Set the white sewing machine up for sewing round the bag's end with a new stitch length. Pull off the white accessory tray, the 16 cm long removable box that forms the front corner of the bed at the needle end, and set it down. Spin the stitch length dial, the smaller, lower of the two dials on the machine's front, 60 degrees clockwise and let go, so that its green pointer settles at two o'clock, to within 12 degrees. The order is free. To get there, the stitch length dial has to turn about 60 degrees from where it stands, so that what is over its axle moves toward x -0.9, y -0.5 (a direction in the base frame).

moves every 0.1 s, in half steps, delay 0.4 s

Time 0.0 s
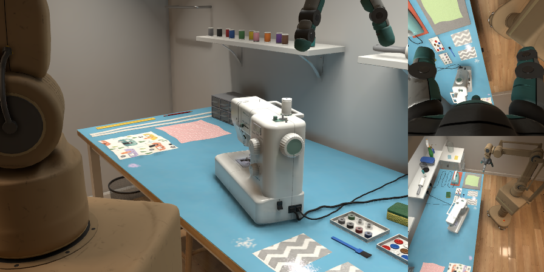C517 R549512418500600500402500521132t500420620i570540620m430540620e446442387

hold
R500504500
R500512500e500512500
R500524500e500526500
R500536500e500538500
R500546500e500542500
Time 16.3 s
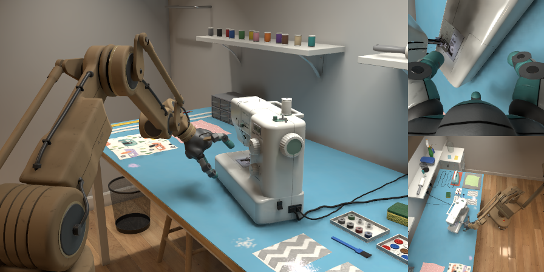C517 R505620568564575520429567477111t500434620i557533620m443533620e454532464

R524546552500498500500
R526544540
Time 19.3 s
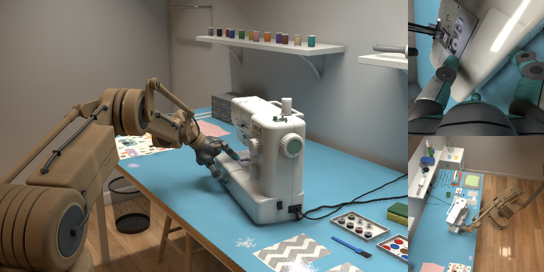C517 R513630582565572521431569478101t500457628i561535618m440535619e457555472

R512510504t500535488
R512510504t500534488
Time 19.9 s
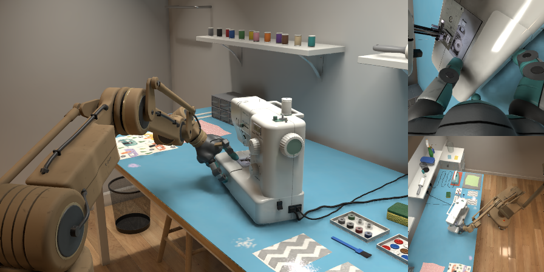C517 R513629582564574521430568478100t500465628i564537618m437536618e458555472

R510504502496498510500
R510502502496498508500
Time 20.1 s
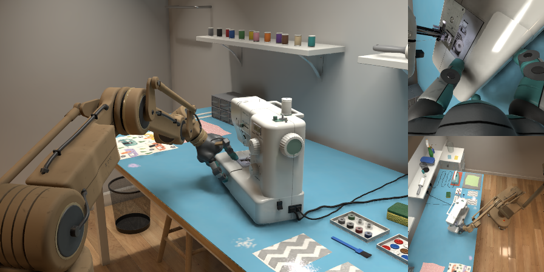C517 R514628582563575521429566477100t500468627i565537617m436537618e459555472

R508500502
R506496500
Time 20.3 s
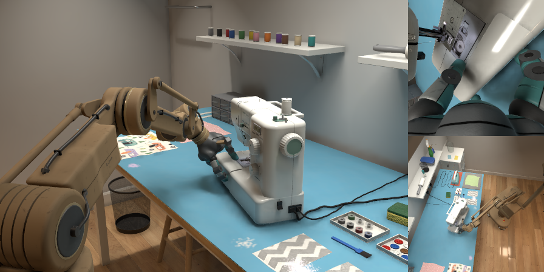C517 R514628582560577520426564477099t500469627i565538617m436537618e459555471

R504492500
R502490498
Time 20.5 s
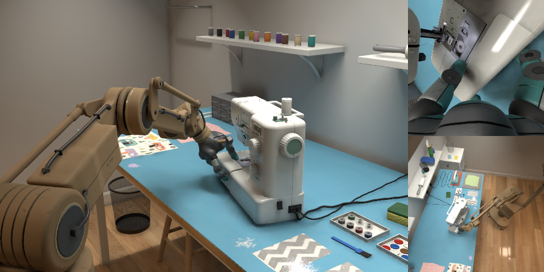C517 R514627583558579519424561476099t500470627i566538617m436537618e460555471

R500488498
R500490498
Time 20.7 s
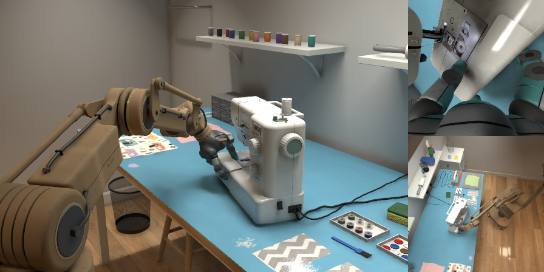C517 R515627583557580519424560475099t500471626i566538617m435537618e460555471

hold
hold
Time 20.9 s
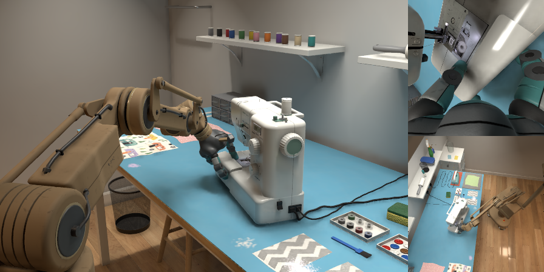C517 R515626583556581518423559475098t500472626i566538617m435537618e460554471

hold
hold
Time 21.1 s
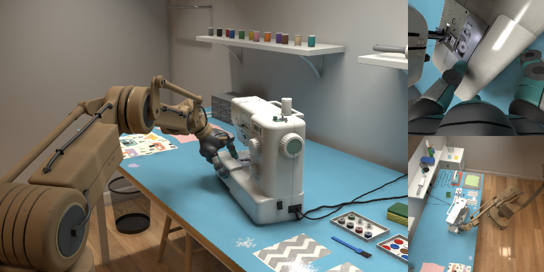C517 R514626583556581519423559475098t500472626i566538617m435537618e460554471

hold
hold
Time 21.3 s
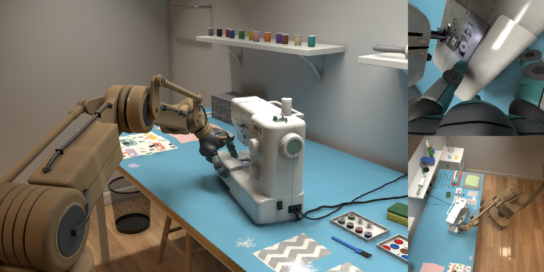C517 R514625583556581519423559475098t500473626i566538617m435537618e460554471

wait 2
R490492496500500500500
R478488490498500502500
R460486484498498506500
R444486482496498508500
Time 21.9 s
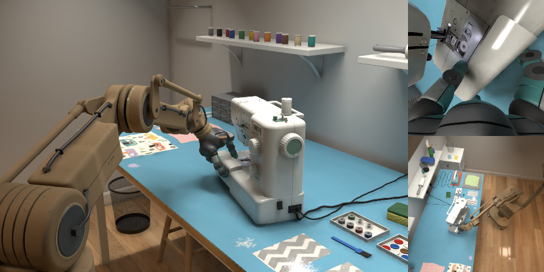C517 R514625583556581519423559475098t500473626i566538617m435537618e460553471

R434490478496500510500
R432500476496500512500
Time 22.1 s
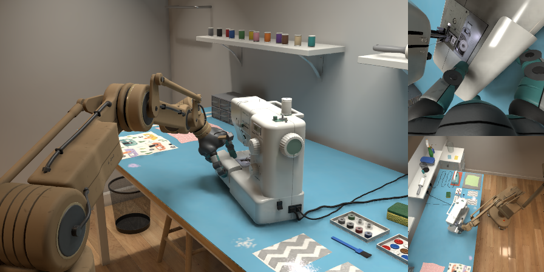C517 R512624582556581518423558475095t500476625i566538617m435538617e459551471

R436508478496500512500
R438514478496500512500
